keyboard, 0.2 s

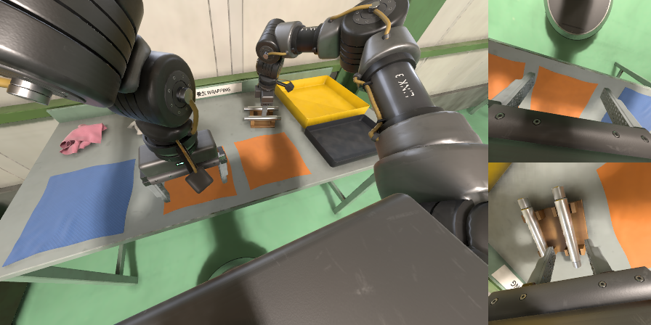R 88 423 644, 0 97 26, 1 26 -97, 50. L -101 297 172, 0 100 0, -93 0 -37, 110. Base. Head -22 52. Camera 524, 0 79 62, 100 0 0

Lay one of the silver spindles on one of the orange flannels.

R> f22 w6
